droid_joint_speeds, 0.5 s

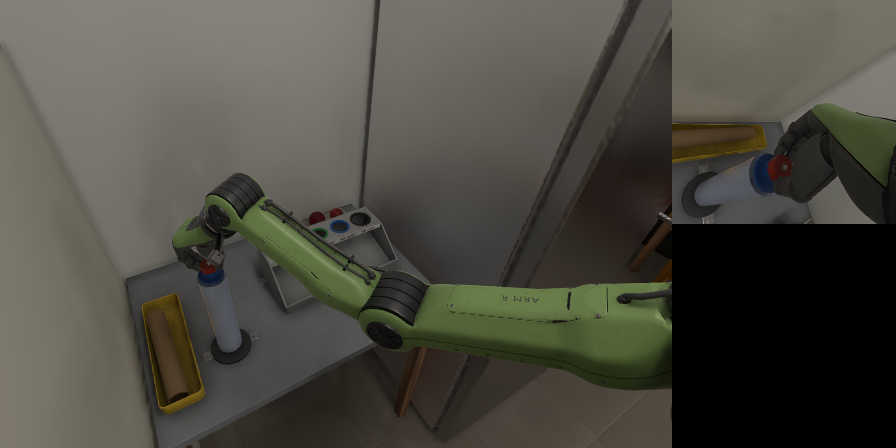R joints 57 6 60 -78 -14, 742 -235 287, 3 -21 -98, 99 11 1, 23, tips 10 27 124, 24 64 125, 7 65 125, -10 41 58. Torso joints 735. Base. Camera 332 137 813, 28 -71 -64, -92 -38 2

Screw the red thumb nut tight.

[0.01, 0.03, -0.03, -0.04, 0.64, 0.93, 0.005, 0.002, -0.001, 0.000, 0.000, 0.000, 0.000, 0.000, 0.000, 0.000, 0.002, -0.002, 0.000, 0.000, 0.000, 0.000]
